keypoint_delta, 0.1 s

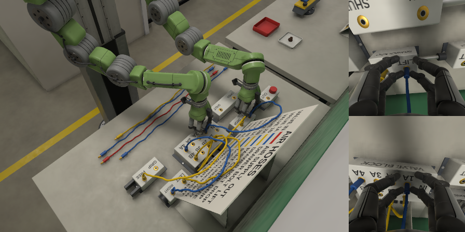R 104 866 528, 13 98 -13, 61 3 79, 28, tips 18 -20 147, 18 24 148, -18 14 145, -18 -13 145. L 310 867 612, 12 98 -14, 80 -1 59, 27, tips 18 19 147, 18 -23 148, -18 -13 145, -18 14 145. Base. Camera 939, -1 83 56, 100 1 0

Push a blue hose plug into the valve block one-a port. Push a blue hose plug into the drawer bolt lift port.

R494480502501500503493501498t500500500i500498499m500501500r500499500 L498478505496501501502502508t500500500i500502499m500499500r500501500 B500500500
